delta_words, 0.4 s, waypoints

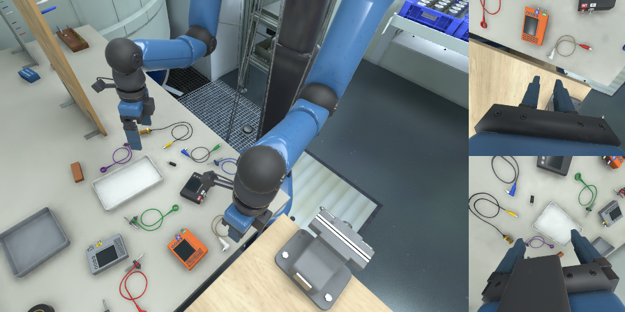R -237 536 470, -6 99 -12, -2 -12 -99, 94. L 40 538 198, -8 99 -6, 59 10 80, 30. Base. Camera 715, 4 80 60, 100 -5 0

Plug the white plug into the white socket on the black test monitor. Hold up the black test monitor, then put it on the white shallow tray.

R right 51 down 17 near 8 tipnear 8 cw 28 tipright 3 L left 6 down 19 away 1 tipnear 8 cw 43 close 6 B500500500
